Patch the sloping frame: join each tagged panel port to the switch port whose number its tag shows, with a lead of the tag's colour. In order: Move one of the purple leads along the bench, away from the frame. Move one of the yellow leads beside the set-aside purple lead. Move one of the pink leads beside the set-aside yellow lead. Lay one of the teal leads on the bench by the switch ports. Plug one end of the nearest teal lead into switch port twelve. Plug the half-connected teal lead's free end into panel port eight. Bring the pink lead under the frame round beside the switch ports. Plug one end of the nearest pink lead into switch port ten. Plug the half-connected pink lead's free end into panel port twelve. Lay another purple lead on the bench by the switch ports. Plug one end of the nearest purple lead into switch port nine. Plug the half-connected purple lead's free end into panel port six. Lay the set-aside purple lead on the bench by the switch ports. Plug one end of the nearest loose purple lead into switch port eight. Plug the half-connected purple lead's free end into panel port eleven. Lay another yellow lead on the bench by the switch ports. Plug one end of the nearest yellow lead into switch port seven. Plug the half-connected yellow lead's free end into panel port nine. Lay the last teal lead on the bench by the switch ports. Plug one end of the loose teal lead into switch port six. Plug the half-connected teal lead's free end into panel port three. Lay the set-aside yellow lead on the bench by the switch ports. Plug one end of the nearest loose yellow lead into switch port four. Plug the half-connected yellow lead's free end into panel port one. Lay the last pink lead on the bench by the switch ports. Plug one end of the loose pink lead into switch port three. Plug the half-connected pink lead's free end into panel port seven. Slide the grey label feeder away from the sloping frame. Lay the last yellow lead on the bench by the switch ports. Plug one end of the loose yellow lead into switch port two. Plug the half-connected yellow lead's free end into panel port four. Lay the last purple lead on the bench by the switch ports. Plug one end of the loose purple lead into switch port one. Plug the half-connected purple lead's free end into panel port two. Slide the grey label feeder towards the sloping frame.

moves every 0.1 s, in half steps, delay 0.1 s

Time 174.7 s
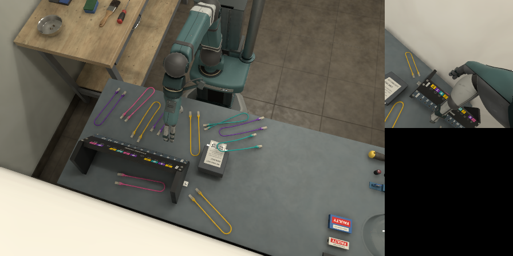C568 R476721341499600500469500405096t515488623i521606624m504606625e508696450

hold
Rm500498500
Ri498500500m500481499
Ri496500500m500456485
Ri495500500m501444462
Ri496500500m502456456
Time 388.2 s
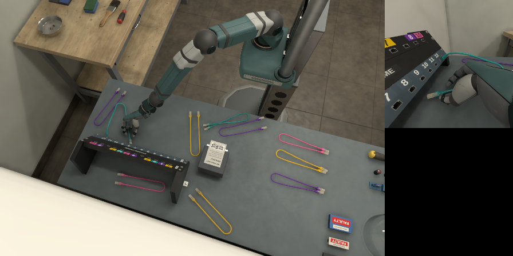C568 R407806366480567429404501528012t515528625i515566626m506543573e505716429

R502486508
hold
hold
hold
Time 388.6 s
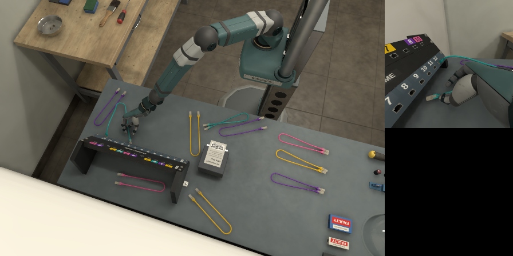C568 R408804368479567429404501529012t515528625i515566626m507544574e505713430

hold
R500482500
R502460499
R514438502498500501500
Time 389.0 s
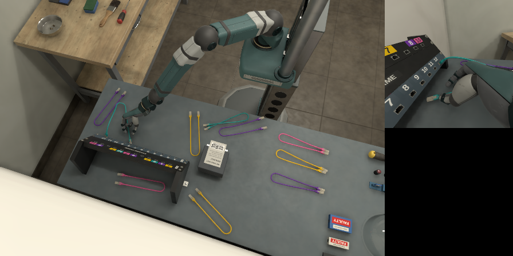C568 R408803368479567429404501529012t515528625i515566626m507544574e506712430

R535432508495500503500
R576456515489500505500
R614490521485500505500
R635512525483500506500
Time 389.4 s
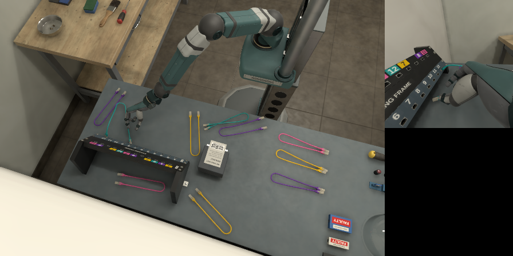C568 R418791370477563425404500529012t515528625i515566626m507544574e510699432

R640516525481500507500
R640518525480498505500
R640518525480498505500
R639520523480496505500
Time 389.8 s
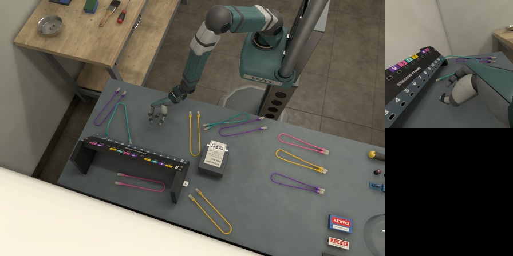C568 R446793376475551418404500529012t515528625i515566626m507544574e517689431

R635518523480494505500
R621516518482494504500
R600514515486494502500
R573512510489494501500
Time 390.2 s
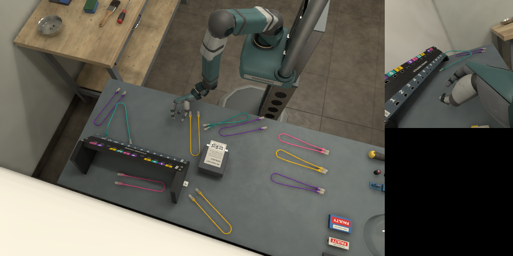C568 R472796381476539411403500526012t515528625i515566626m507544574e519690427

R551508505492496502500
R528504502
R511502499
hold
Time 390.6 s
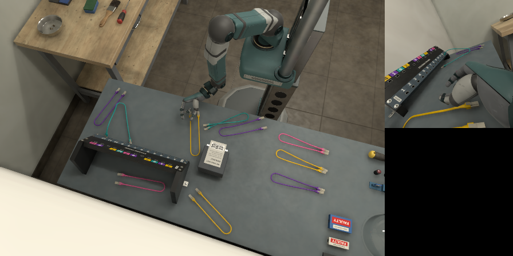C568 R480797383478535409403501524012t515528625i515566626m507544574e519693424

hold
hold
B504500500
B512500500
B521500500
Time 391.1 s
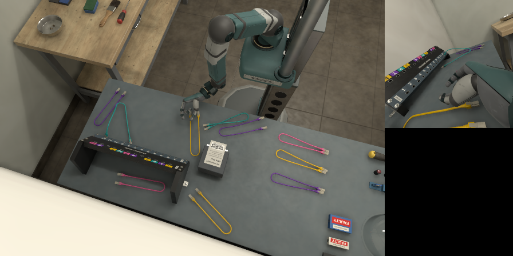C568 R480797383478535409403501524012t515528625i515566626m507544574e519693424

B530500500
B538500499
B545500499
B551500499
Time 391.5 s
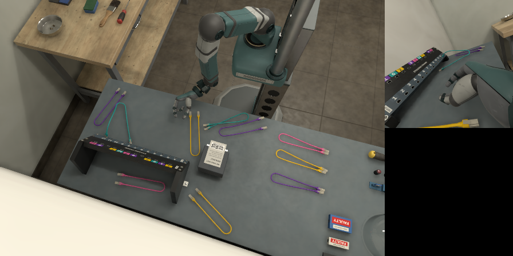C568 R471797385478535409403501524012t515528625i515566626m507544574e508693427

B558500500
B564500500
B568500499
B570500499
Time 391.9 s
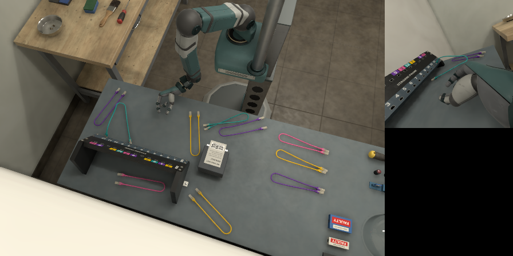C568 R447797393478535409403501524012t515528625i515566626m507544574e485693434

B572500499
B574500499
B575500499
B573500499
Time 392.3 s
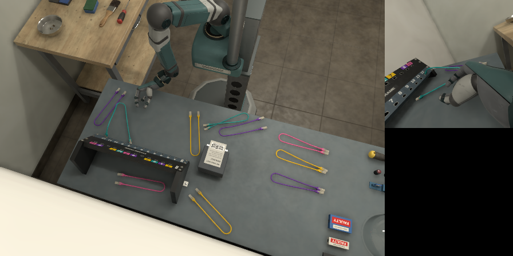C568 R418797402478535409403501524012t515528625i515566626m507544574e457693443

B571500500
B568500500
B564500499
B558500499
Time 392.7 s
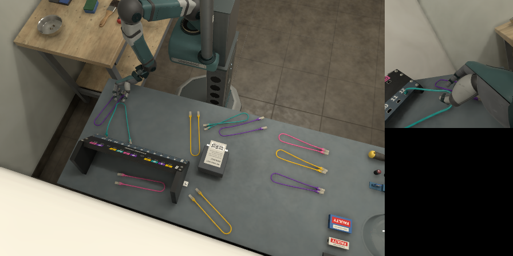C568 R390797412478535409403501524012t515528625i515566626m507544574e429693453

B552500499
B546500500
B539500500
B530500500
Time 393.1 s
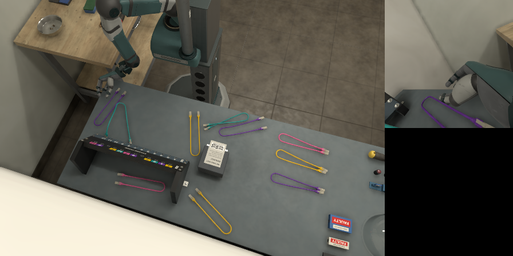C568 R368797419478535409403501524012t515528625i515566626m507544574e407693460

B521500500
B513500500
hold
hold
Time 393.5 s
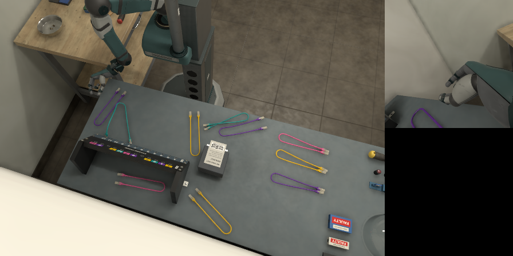C568 R359797422478535409403501524012t515528625i515566626m507544574e398693463

hold
hold
hold
R500482500
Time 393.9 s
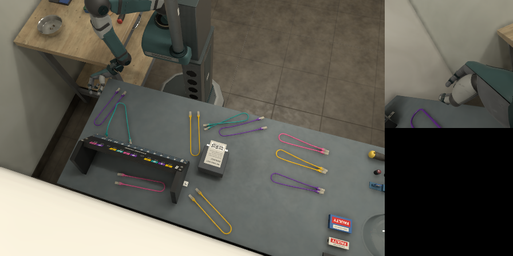C568 R359797422477535409403501524012t515528625i515566626m507544574e398693463

R500462500
R501436502
R501416502
R500392500
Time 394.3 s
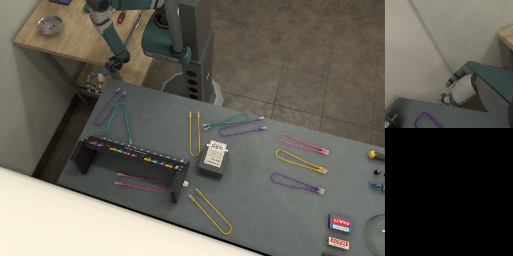C568 R358790422477535409403501525012t515528625i515566626m507544574e401686465

R502376499
R507368492500498500500
R518372483500494500500
R539394460500488500500
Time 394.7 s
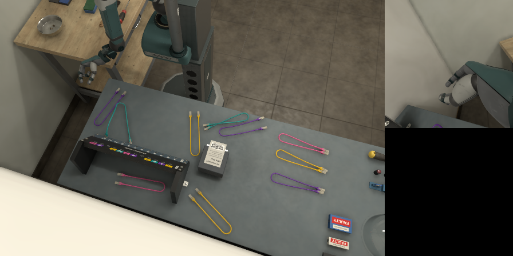C568 R359769422477535409403501524012t515528625i515566626m507544574e418665478

R561418436500480500500
R579452419500474500500
R592478413500472500500
R603494414500470500500
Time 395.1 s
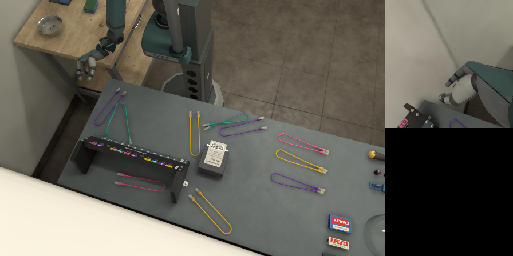C568 R370748410489536407401501512012t515528625i515566626m507544574e436656487

R609500418500470500500
R615504424499470498500
R617510429499470498500
R610532433500472500500
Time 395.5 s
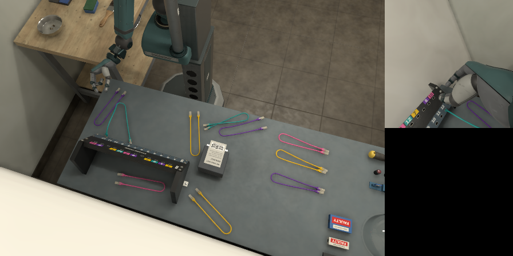C568 R392747394509536407400501491012t515528625i515566626m507544574e441655484

R596560432498474501500
R564590434498482501500
R534614440499488498500
R509626449
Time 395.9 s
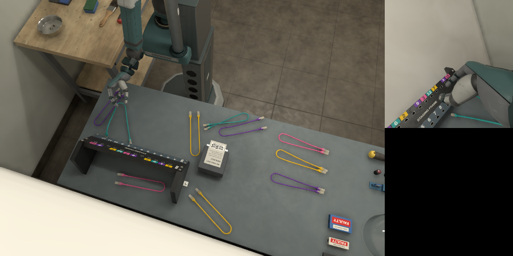C568 R411758381525535410403501474012t515528625i515566626m507544574e440661469

R497628455
R490628460500498500500
R488624461
R489608468
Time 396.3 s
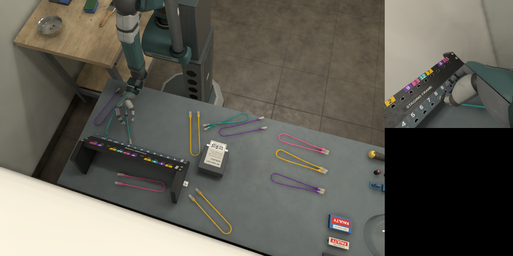C568 R412784371528535410404502471012t515528625i515566626m507544574e432682446

R490588474
R491566482
R492544488
R496522495
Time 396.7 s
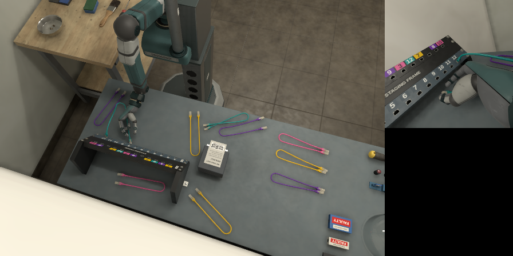C568 R410803365528535410404502471012t515528625i515566626m507544574e428700435

hold
hold
hold
R500500500
R497502493501500502500
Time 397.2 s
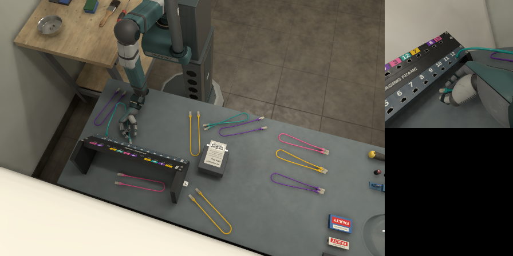C568 R409806364528535411404502471012t515528625i515566626m507544574e427703434

R491504482503500501500
R487508477504500500500
R490514483
R493518490
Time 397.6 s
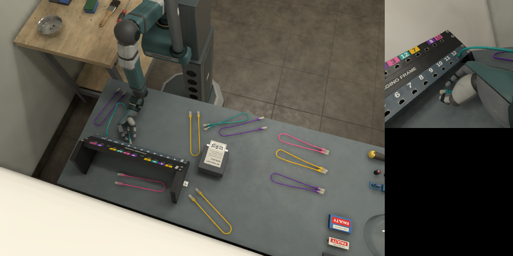C568 R408807362528536411404502471012t515528625i515566626m507544574e427704434

R498518496501500502500
R500510500
R501506502
Rm499500500
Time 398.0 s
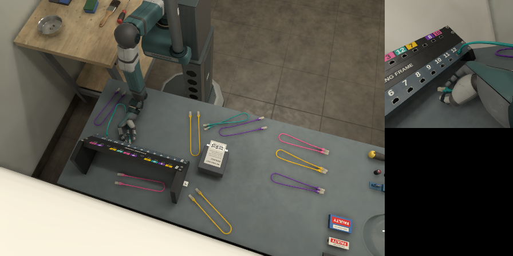C568 R407810360528537411404501471012t515528625i515566626m507544574e427707433

hold
hold
Rt500504500i500496500
Rt500506500i500494500
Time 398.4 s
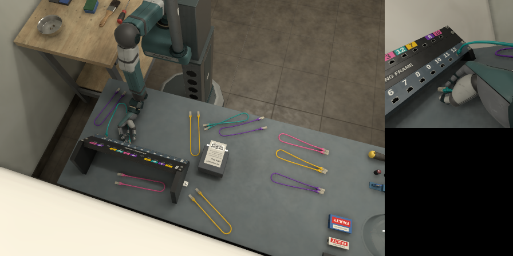C568 R407810360528537411404501471012t516528625i516566626m506544574e427707433

hold
Rt499505500i500493500
Rt499505500i500493500
Rt499505500i500499500
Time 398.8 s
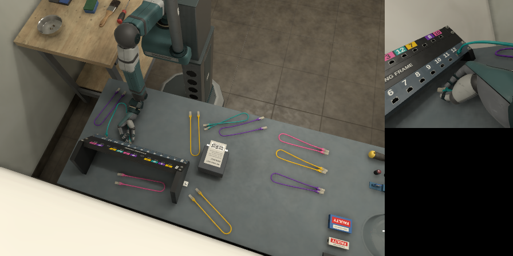C568 R407810360528537411404501471005t516533625i516562626m506544574e427707433

Rt500503499i501494498
Rt500510497i502487496m500500499
R500502500t501515495i503481494m501500497
Rt501518494i503480493
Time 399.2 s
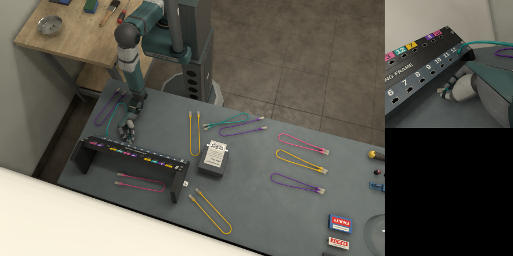C568 R407810360528537411404501471001t516535625i516558626m506544574e427707433

Rm500500497
Rm500500497
Rm500500497
hold
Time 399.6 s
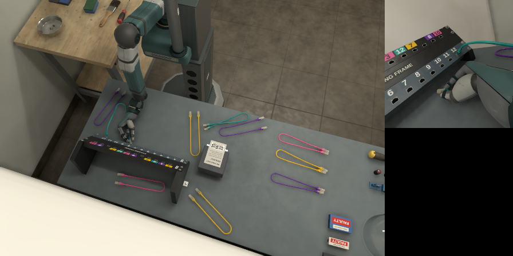C568 R407810360528537411404501471001t516534625i516557626m506544571e427707433

Rm500500497
hold
hold
Rm500500497
hold
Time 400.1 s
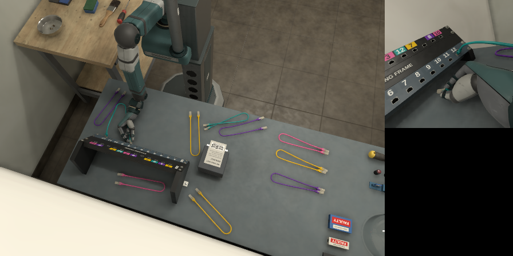C568 R407810360528537411404501471001t516535625i516557626m506544567e427707433

hold
R499496507m500501498
R498492514500502500500
R495488522t501516495i503484494m500501498
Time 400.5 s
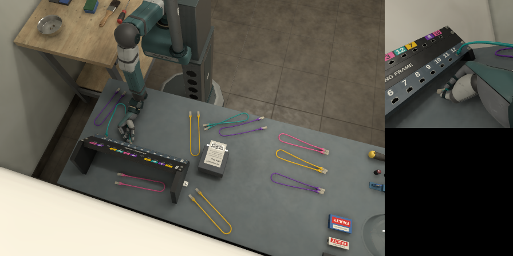C568 R407810360528537411404501471001t516535625i516557626m507544564e427707433

R493486528500504500500t501511496i502489496
R495478531503502501500t501510497i502490497
R502468528505500502500
R514450520510498502500m500499501
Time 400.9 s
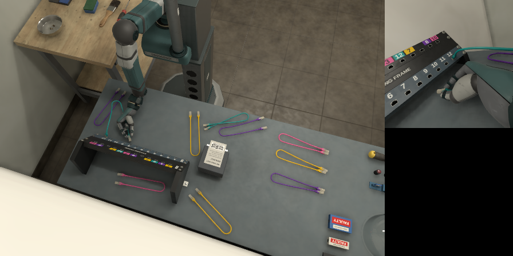C568 R406808365526538411404501473002t515534625i516557626m507545563e426703435

R520436510512494503500
R516420497515494504500
R507412488515494504500
R500414482513494505500i501489496
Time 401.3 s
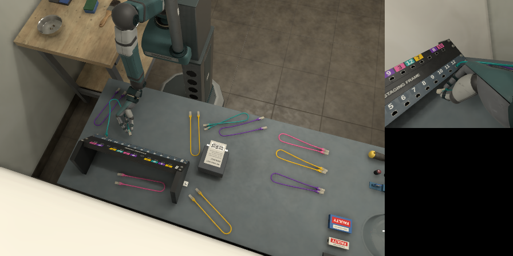C568 R409795368527546415405502470002t515534625i516557626m507545564e429688442

R497426484511496504500
R496442486508496503500
R497460488505498502500i502490497
R499478494
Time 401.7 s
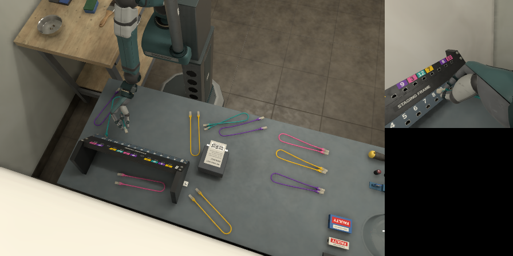C568 R408780365528553420406501467002t515534625i516557626m507544564e434674453

hold
hold
R500500500
hold
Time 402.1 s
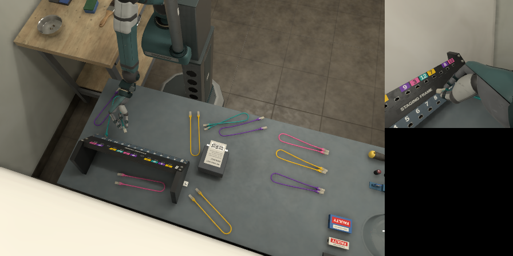C568 R408777365529554421406502467002t515534625i516557626m507544564e435672454

B498500500
B489500500
B475500500
B459500500
B448500501
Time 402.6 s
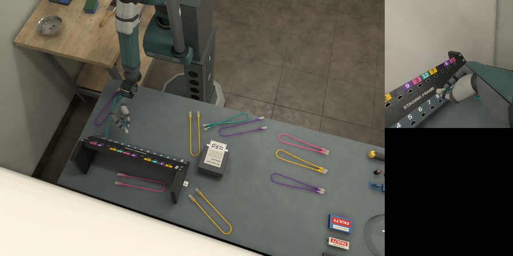C568 R412777363529554421406502467002t515534625i516557626m507544564e439672453

B441500501
B441500501
B445500501
B454500501
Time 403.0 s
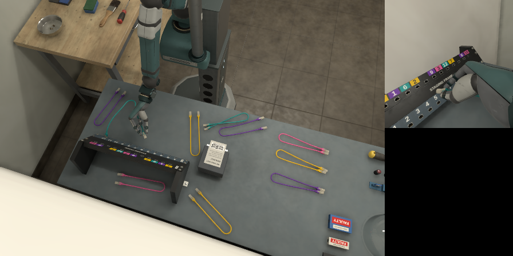C568 R432777357529554421406502467002t515534625i516557626m507544564e461672446

B467500501
B483500500
hold
Rt502510497
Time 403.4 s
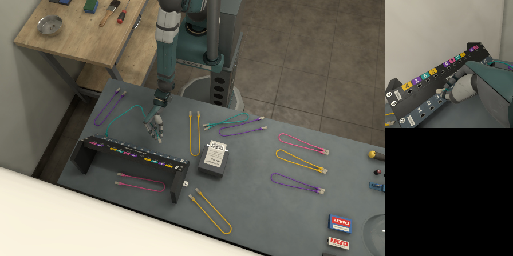C568 R449777351529554421406501467002t515534625i516557626m507544564e475672441

hold
hold
hold
hold
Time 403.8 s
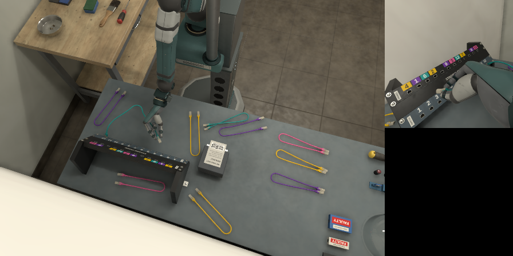C568 R449777351529554421406502467001t516535625i516557626m507544564e475672441

hold
hold
R487500506500502500500
R468500513500506500500
R449500518500510500500
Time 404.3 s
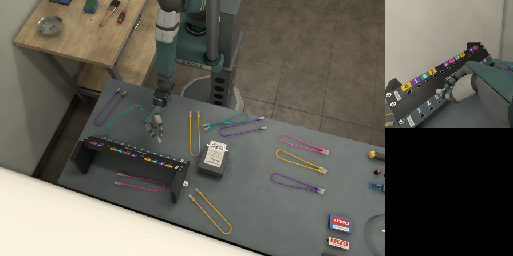C568 R449777351529554421406502467001t516535625i516557626m507544564e475672442

R435500522500514500500
R422500528500516500500
R417498530500516500500
R413498532500516500500
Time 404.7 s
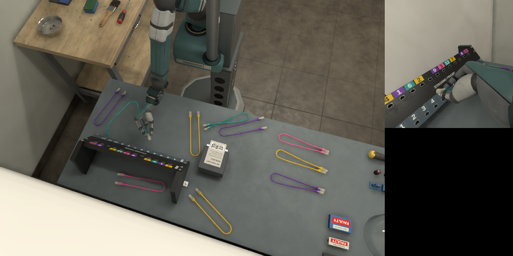C568 R437777355523554419403502474001t516535625i516557626m507544564e470673443

R415500531500516500500
R419500529500516500500t502509498
R427500528500514500500
R443500520501510502500
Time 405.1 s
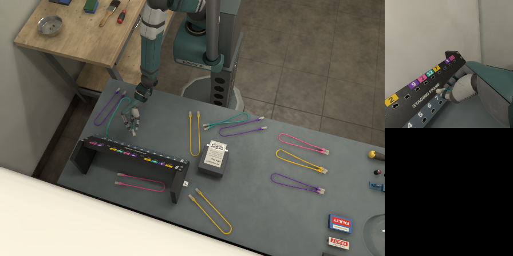C568 R418777361512554417401502487002t516534625i516557626m507544564e464674446

R458500515501508502500
R478500510
hold
hold
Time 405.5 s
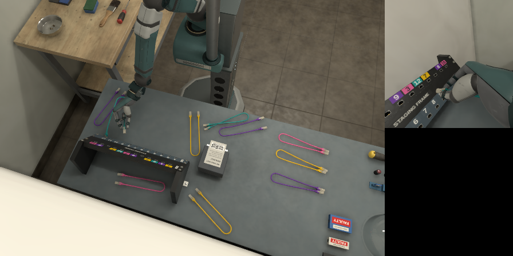C568 R409777364507554416400501492002t516534625i516557626m507544564e460675447

hold
B499500500
B492500500
B478500500
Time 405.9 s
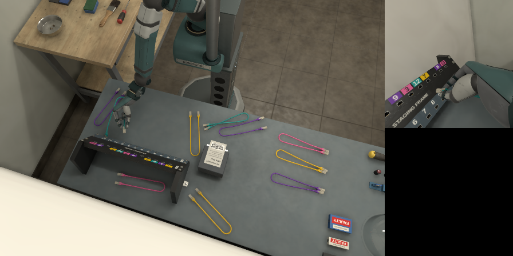C568 R409777365507554416400501493002t517534625i516557626m507544564e460675447

B462500500
R505498497 B450500500
B442500501
B440500501
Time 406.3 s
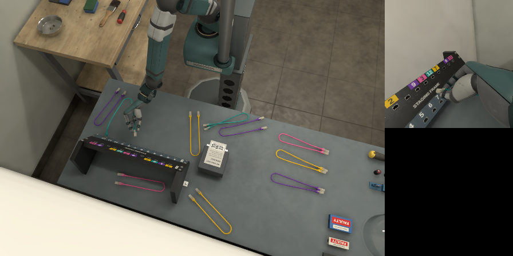C568 R422777360507554416400501493002t516534625i516557626m507544564e473675443

B443500500
B451500500
B463500500
B479500500
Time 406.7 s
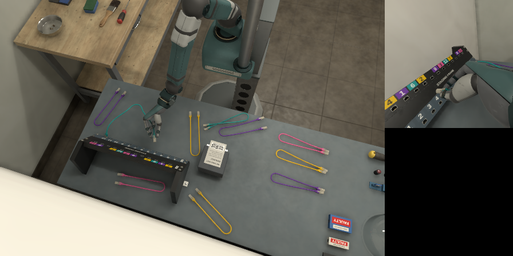C568 R444777353507554416400501493002t516534625i516557626m507544564e496675436

hold
hold
hold
hold
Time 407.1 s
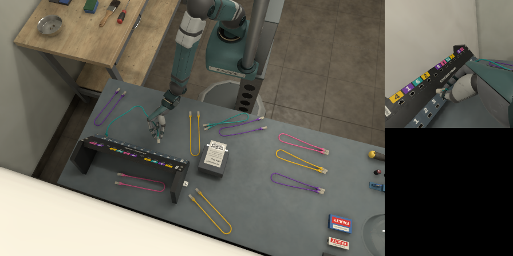C568 R449777352507554416400501493002t516534625i516557626m507544564e501675434

hold
hold
R485500505500502500500
R469500510500506500500
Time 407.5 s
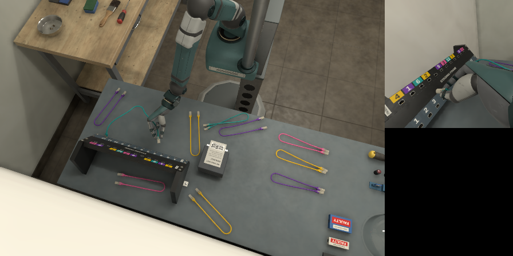C568 R449777352507554416400501493002t516534625i516557626m507544564e501675434

R449500518500510500500
R434500524500512500500
R422500528500514500500
R417500530500514500500
